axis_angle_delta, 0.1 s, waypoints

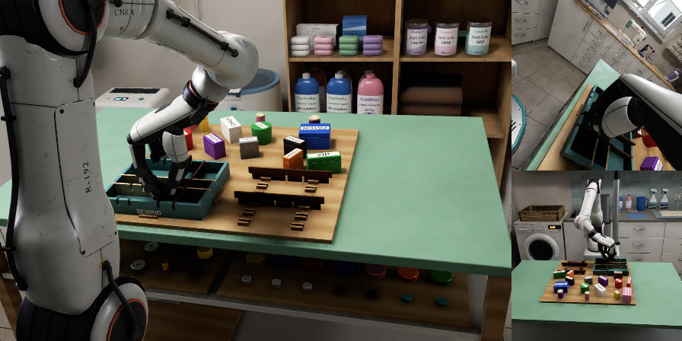R 474 91 57, 1 8 -100, 0 100 8, 0, tips 21 56 176, 33 76 178, 10 75 177, -15 61 79, -31 59 72. Base. Camera -332 -343 559, 84 26 -47, 25 -97 -8

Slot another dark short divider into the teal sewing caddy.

position: -0.3 0.3 -0.2; rotation: 0.43 -0.51 -0.74 0.9; thumb: 0.2 1.6 -0.5; index: -0.2 -0.9 -0.3; middle: -0.1 -0.8 -0.4; ring: 0.0 0.0 0.0; little: 0.1 -0.1 0.1
base: 0.0 0.1 0.0
